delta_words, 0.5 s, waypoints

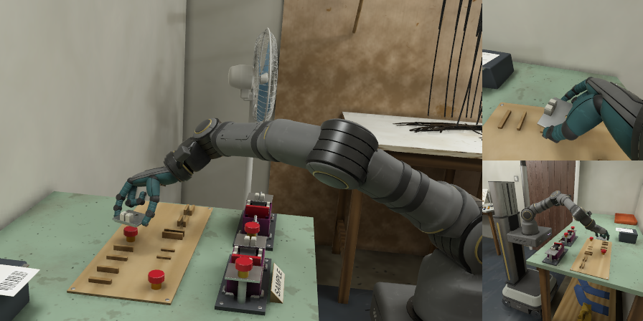R -185 398 886, -25 82 -52, -90 0 43, 35, tips 12 7 105, 12 72 105, 5 38 53. Base. Camera 485, 2 30 96, 100 -6 0

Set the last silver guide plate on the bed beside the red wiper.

R right 64 up 8 away 24 cw 47 close 15t501521497i502480497m500500500 B500500500
